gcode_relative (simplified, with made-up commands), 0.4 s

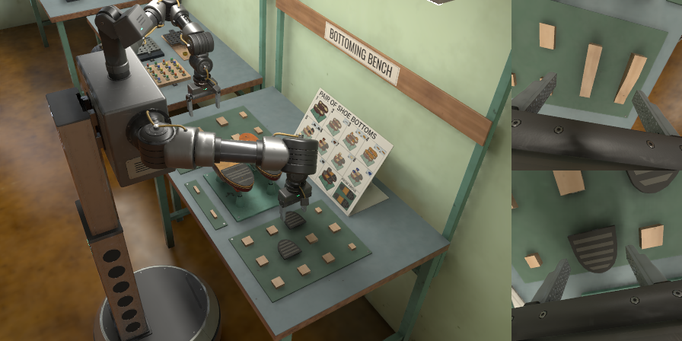R 505 -279 47, 0 0 -100, -100 -6 0, 79. L 401 268 191, 0 0 -100, -100 -4 0, 108. Base. Camera -173 -1308 1315, 34 67 -66, 89 -45 0

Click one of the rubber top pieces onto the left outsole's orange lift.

T1 G91 G1 X0.1 Y-1.2 Z-1.7
